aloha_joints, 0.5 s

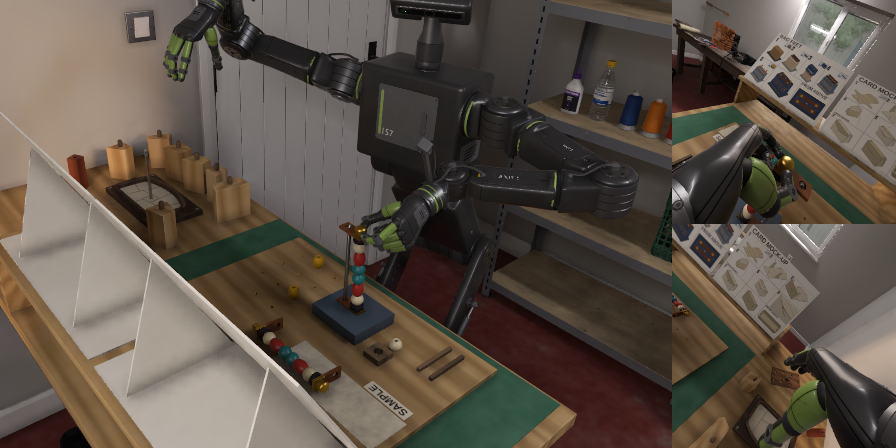R joints 123 71 -75 103 -89 101 -148, 417 -365 402, 0 0 -100, 100 0 0, 96, tips 15 -12 123, 21 106 124, 4 106 125, -13 107 122, -28 104 102. L joints 82 67 -91 134 13 -55 154, 505 158 219, 55 -72 -43, -80 -60 -1, 7, tips 19 -32 107, 18 -65 107, 7 -44 67, -10 -41 59, -21 -40 53. Torso joints 426. Base. Camera 1345 712 817, -70 -51 -50, -61 79 5
[1.438, 1.170, -1.597, 2.345, 0.226, -0.968, 2.696, 0.08, 0.019, -0.032, 0.107, 0.018, -0.065, 0.107, 0.007, -0.044, 0.067, -0.010, -0.041, 0.059, -0.021, -0.040, 0.053, 2.142, 1.239, -1.317, 1.792, -1.554, 1.756, -2.590, 1.00, 0.015, -0.012, 0.123, 0.021, 0.106, 0.124, 0.004, 0.106, 0.125, -0.013, 0.107, 0.122, -0.028, 0.104, 0.102, 0.426, 0.000, 0.000, 0.000]

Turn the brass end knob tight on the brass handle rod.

[1.557, 1.269, -1.714, 2.184, 0.494, -0.427, 2.344, 0.00, 0.019, -0.048, 0.098, 0.020, -0.050, 0.100, 0.007, -0.045, 0.063, -0.010, -0.043, 0.056, -0.021, -0.041, 0.051, 2.139, 1.240, -1.319, 1.794, -1.556, 1.752, -2.590, 1.00, 0.015, -0.012, 0.123, 0.021, 0.106, 0.124, 0.004, 0.106, 0.125, -0.013, 0.107, 0.122, -0.028, 0.104, 0.102, 0.427, 0.000, 0.000, 0.000]
